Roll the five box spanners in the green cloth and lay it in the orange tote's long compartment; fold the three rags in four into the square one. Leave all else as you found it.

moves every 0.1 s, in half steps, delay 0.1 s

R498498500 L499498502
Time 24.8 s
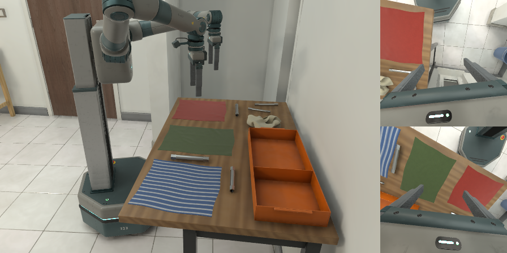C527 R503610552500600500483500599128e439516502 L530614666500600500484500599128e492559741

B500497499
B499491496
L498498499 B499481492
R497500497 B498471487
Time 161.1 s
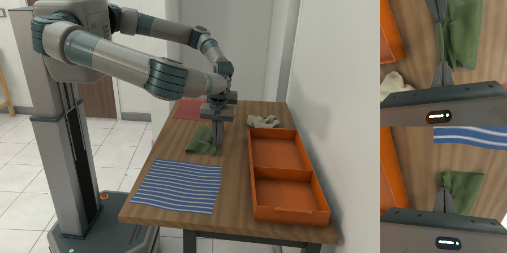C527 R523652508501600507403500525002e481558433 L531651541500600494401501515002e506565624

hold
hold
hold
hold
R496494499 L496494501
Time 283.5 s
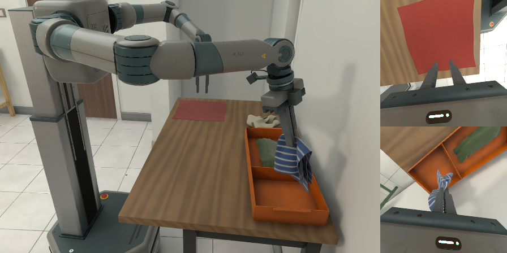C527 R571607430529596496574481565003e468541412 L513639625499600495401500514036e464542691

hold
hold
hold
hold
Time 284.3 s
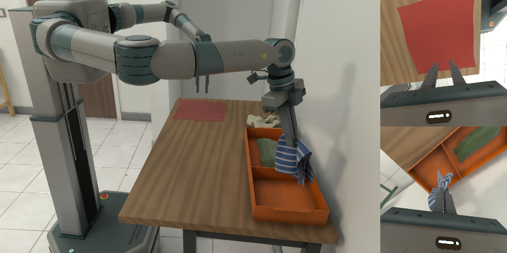C527 R571607430529596496574481565003e468541412 L513639625499600495401500514036e464542691

R502500500503514495500
R504502501506526492500
R509504502509536487500
R509504502511538487500
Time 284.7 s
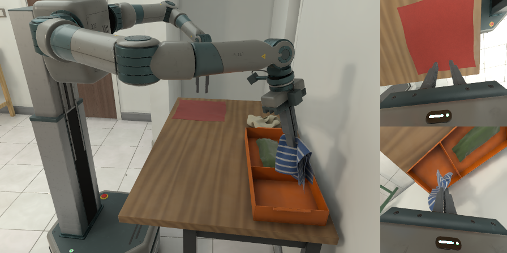C527 R572607430531595495578478559003e468542412 L513639625499600495401500514036e464542691

R511504502513538485500
R511504502513538485500
R511504502513538485500
R511504502515538484500
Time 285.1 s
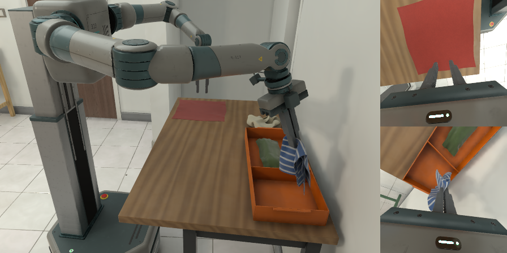C527 R574608430537593495586468540003e466544410 L513639625499600495401500514036e464542691

R511504502515536484500
R509504502515536484500
R509504502517536484500
R511504502517536484500
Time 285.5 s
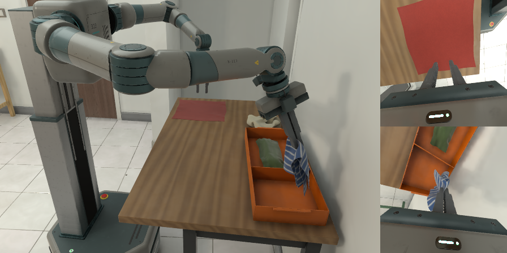C527 R576609431543590494589459520003e465546409 L513639625499600495401500514036e464542691

R511504502517534486500
R509504502515530486500e500510500
R506502501514526489500
R504500501510520491500
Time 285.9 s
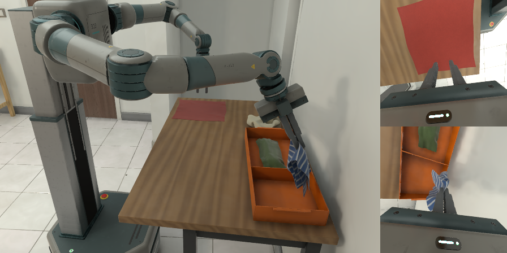C527 R578610431549587493587451500003e463548408 L513639625499600495401500514036e464541691

R502500501507512494500
hold
hold
hold
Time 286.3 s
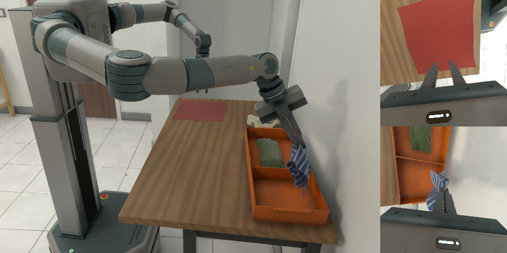C527 R578610431551586493585449492003e463549407 L513639625499600495401500514036e464541691

R496498499
hold
hold
hold
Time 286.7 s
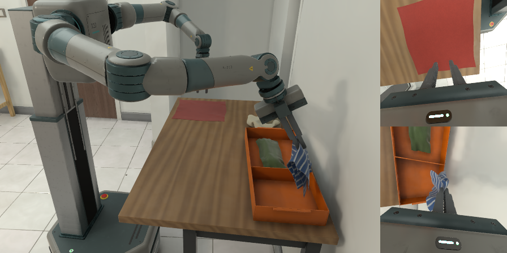C527 R578610431551586493585448492003e463549407 L513639625499600495401500514036e464541691

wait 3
R498498500
R504500499
R510504498500502498500
R518510498499502496500
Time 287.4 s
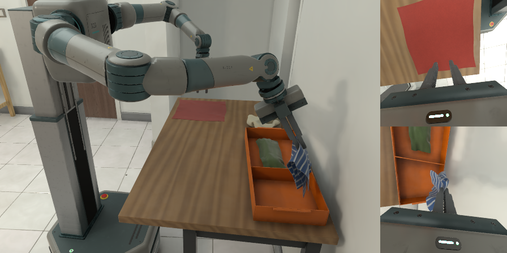C527 R579610431551586493585448492003e463549408 L513639625499600495401500514036e464541691

R524514496
R532516495499500494500
R535518494498500492500
R538520495498500492500
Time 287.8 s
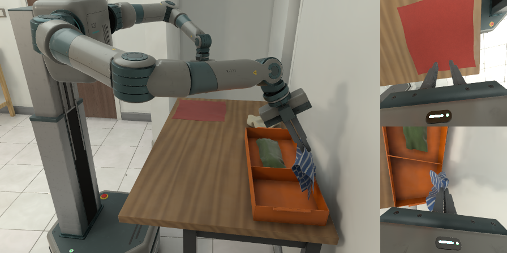C527 R584613430553585492584447492003e466551411 L513639625499600495401500514036e464541691

R536526496498500492500
R526532496500500492500
R516540496
R503544497
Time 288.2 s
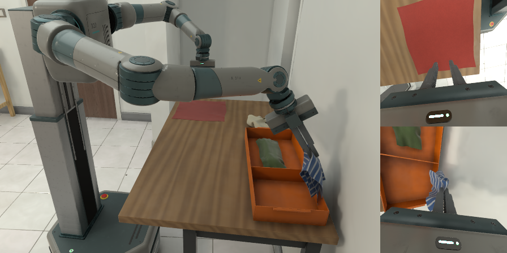C527 R589618430556583492582444492003e468554414 L513639625499600495401500514036e464541691

R496546499
R488550501e501522506
R484548502
R478546501
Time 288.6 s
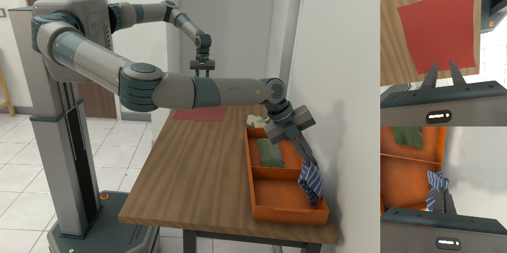C527 R588626430557582492582443492003e468558414 L513639625499600495401500514036e464541691

R472542503500500502500
R466538504
R462534505501500504500
R458532506
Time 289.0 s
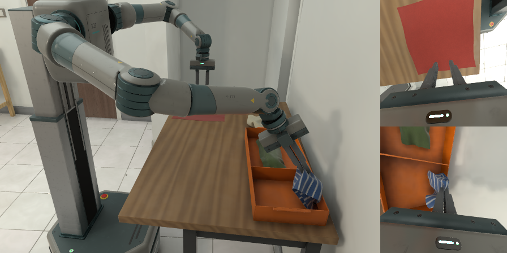C527 R584632431556583492582444492003e465561412 L513639625499600495401500514036e464542691

R456532504501500504500
R456530504501500504500
R458530506501500504500
R460530503501500506500
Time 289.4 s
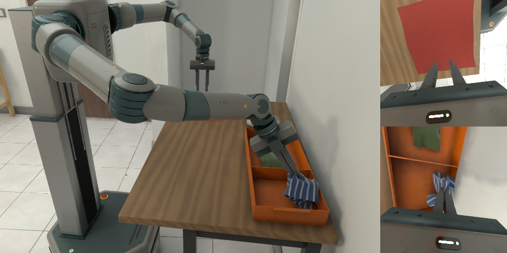C527 R577637431554584492583445492003e461563409 L513639625499600495401500514036e464542691

R460530503501500506500
R460530505501500506500e492506494
R460530505502500508500
R460530505500500508500
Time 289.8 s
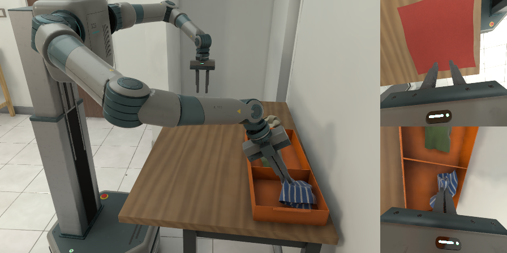C527 R572643432552585493585448492003e459564407 L513639625499600495401500514036e464541691

R460530505502500508500
R460530505502500508500
R462530503502500508500
R464528504
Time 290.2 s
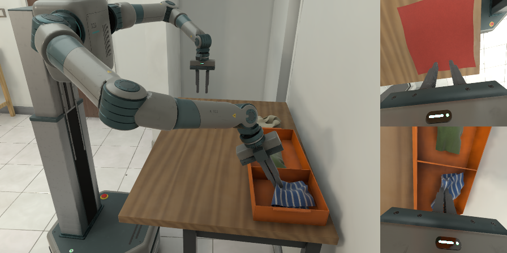C527 R566648433548588493587452491003e457566406 L513639625499600495401500514036e464541691

R466526504499500506500
R472520503
R476516504501500504500
hold
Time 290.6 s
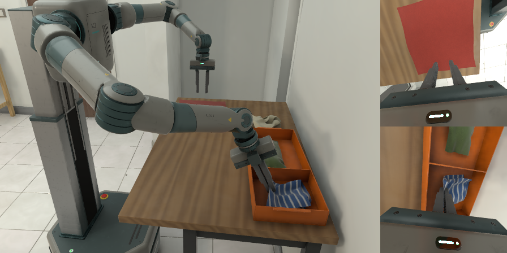C527 R561651433546589493588454492003e455567405 L513639625499600495401500514036e464541691

hold
R496500499500502502500
hold
hold
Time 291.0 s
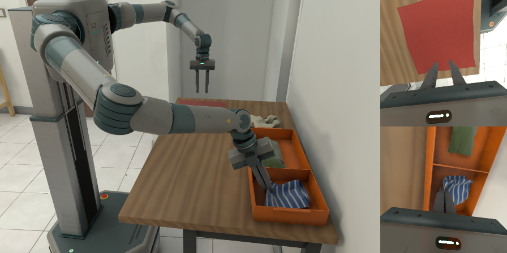C527 R561652434545589494589455491003e455568405 L513639625499600495401500514036e464541691

hold
R502490500500498502500
R506478499
R512460497501498504500
R516444498501500506500
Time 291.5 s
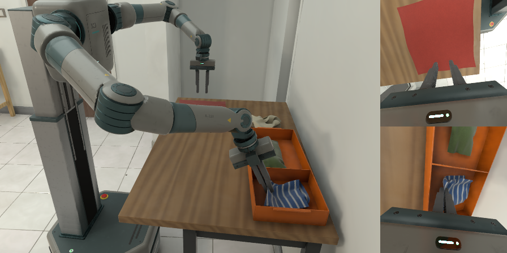C527 R561650433544590494589456491003e456566405 L513639625499600495401500514036e464541691

R520430497502500508500e530460513
R522420499500500510500
R520414497500500510500
R514412499501500512500
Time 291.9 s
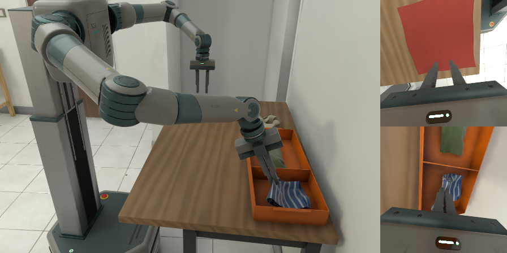C527 R565640433540591494591459491003e460560406 L513639625499600495401500514036e464542691

R504410499501500514500
R494410501501500514500
R484412502501500514500
R478414503501500514500e516452506
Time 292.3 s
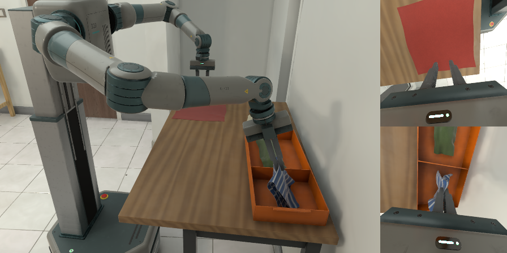C527 R566627433534594495594466491003e462553407 L513639625499600495401500514036e464542691

R472418503504500516500e514450505
R466422504504500518500
R454430505502500518500
R442442508502500518500
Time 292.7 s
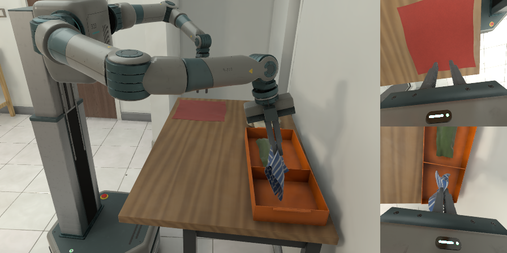C527 R562614434526596496596474491003e463546407 L513639625499600495401500514036e464542691

R430460508502500518500
R420478509502500518500
R416490510502500518500
R414498510502500516500
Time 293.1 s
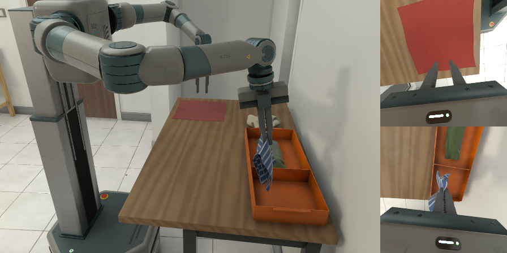C527 R551608435517598497598482490003e459543403 L513639625499600495401500514036e464542691

R414500510502500516500
R412504511504500516500e472498476
R414514510504500516500
R420526509504500516500
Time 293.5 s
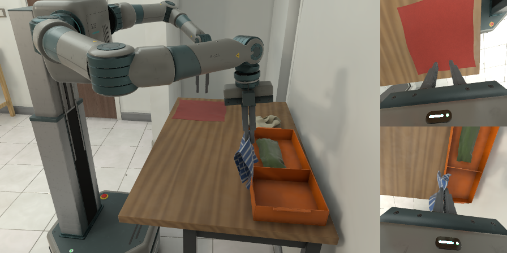C527 R538609437510600498599490490003e454543399 L513639625499600495401500514036e464542691

R430540507502500516500
R442546506501500514500
R456544504
R468536504501500506500
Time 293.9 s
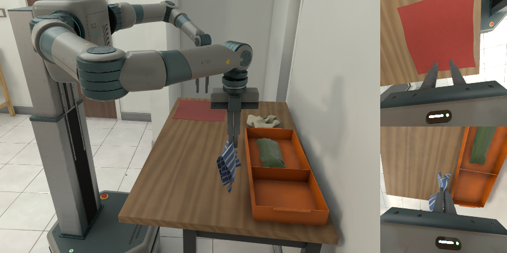C527 R528615438502600499600498490003e451545397 L513639625499600495401500514036e464542691

R480522503
R488512501
hold
hold
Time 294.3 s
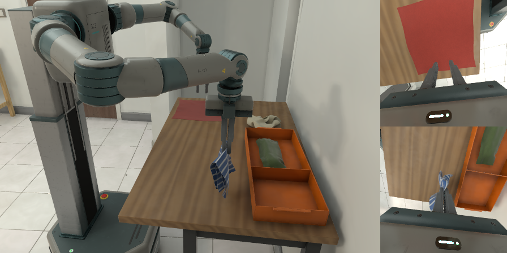C527 R525619438500600500600500490003e450547396 L513639625499600495401500514036e464542691

hold
hold
hold
hold
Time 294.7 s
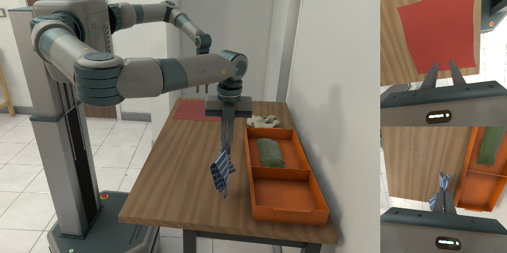C527 R525619438500600500600500490003e450547396 L513639625499600495401500514036e464542691

hold
hold
hold
hold
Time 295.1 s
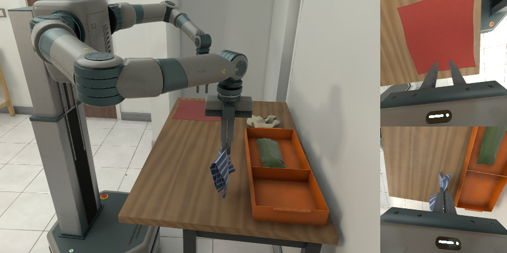C527 R525619438500600500600500490003e450547396 L513639625499600495401500514036e464542691

hold
hold
R500500500500498502500
R504502499500496502500
R508508498500492500500
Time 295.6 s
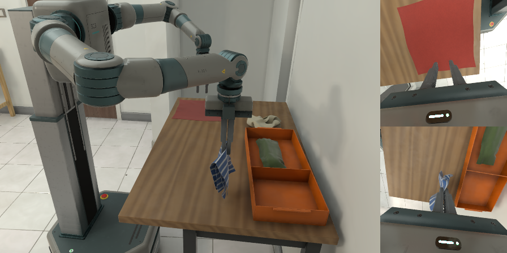C527 R525619438500600500600500491003e450547396 L513639625499600495401500514036e464542691

R512512497500488500500
R516516496500486500500
R518518498500482500500
R518518498500482500500
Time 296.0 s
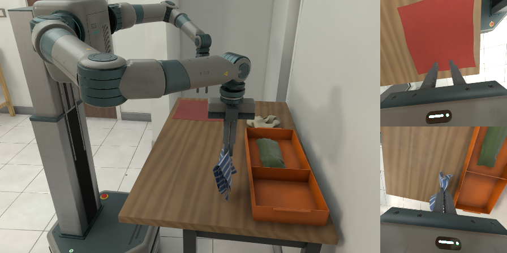C527 R527621438499600500600501497003e452548398 L513639625499600495401500514036e464542691

R519520495500480498500
R519520495500480498500
R519520495500480498500
R520518497500480500500
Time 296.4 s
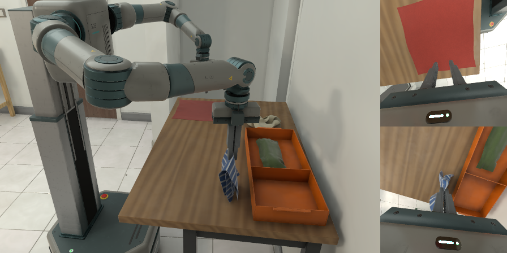C527 R530624437500600500600500507003e454550400 L513639625499600495401500514036e464542691

R521518495500482500500
R528520495500484500500e526504523
R534520494500486498500
R540520495500490498500
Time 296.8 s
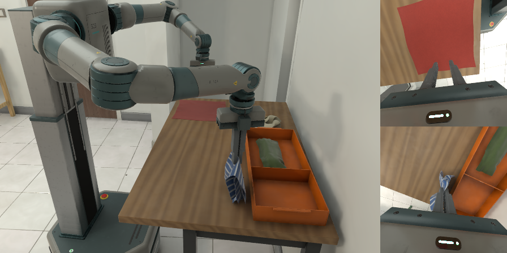C527 R534628437499600500599501517003e457551402 L513639625499600495401500514036e464542691

R546518493
R548520493
R550520492
R550522492500502500500
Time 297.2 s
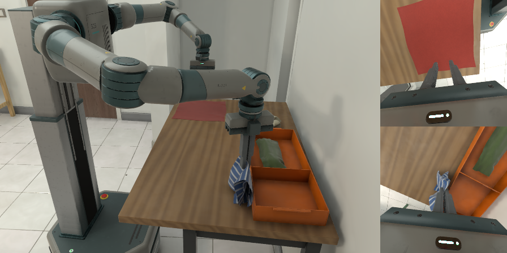C527 R542631436500600500598500520003e462553407 L513639625499600495401500514036e464542691

R548522493500506498500
R546524493500508498500
R544524494498508499500
R541526492497508497500
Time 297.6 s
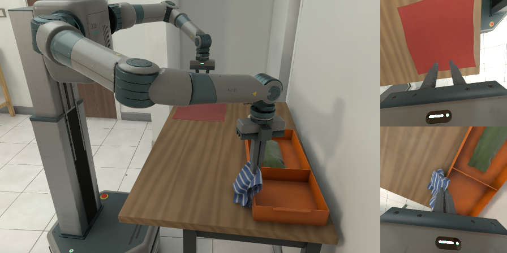C527 R549635435500600500598500517003e468555414 L513639625499600495401500514036e464542691

R542528494499508496500
R540530495499508494500
R538530495498508492500
R538530495498508492500
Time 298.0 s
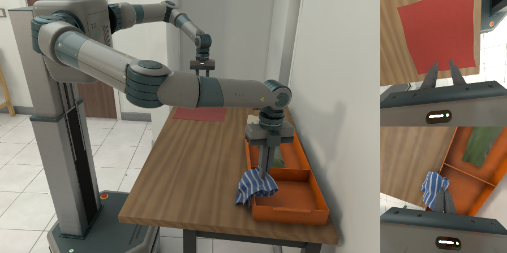C527 R556639434501600500599499513003e472558420 L513639625499600495401500514036e464542691

R537528493500508490500
R537528493500506490500
R537528493500506490500
R537526493500506490500
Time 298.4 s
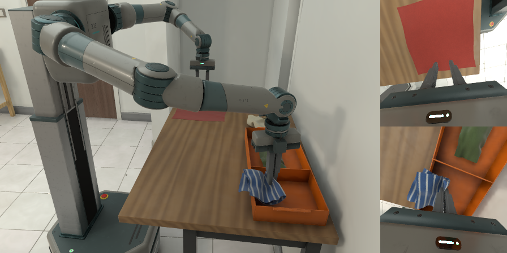C527 R562644433505600499599495509003e475561425 L513639625499600495401500514036e464542691

R540524495497506488500
R540520495497504486500
R540516495497504486500
R539514493499502486500
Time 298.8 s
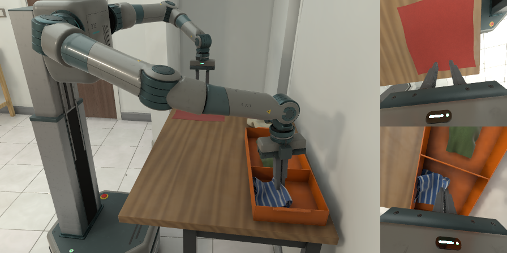C527 R569648432511599498599489506003e478563430 L513639625499600495401500514036e464542691

R539514493499504486500
R539512493499502486500
R536510496499504488500
R530508495500502490500
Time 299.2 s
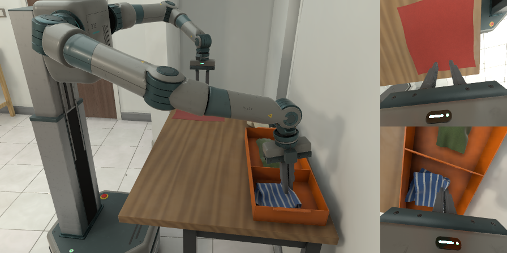C527 R576651431518598498598482505003e480565435 L513639625499600495401500514036e464542691

R519506495498502492500
R512504497
hold
hold
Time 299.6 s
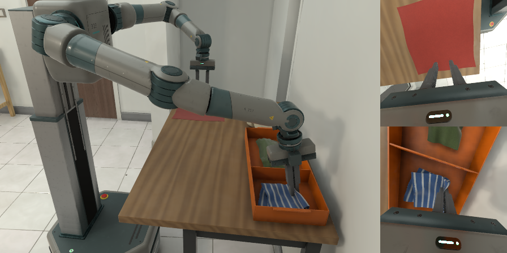C527 R580652430521598497598479504003e482566439 L513639625499600495401500514036e464542691

hold
hold
R494498499501506498500
R494498499503512497500
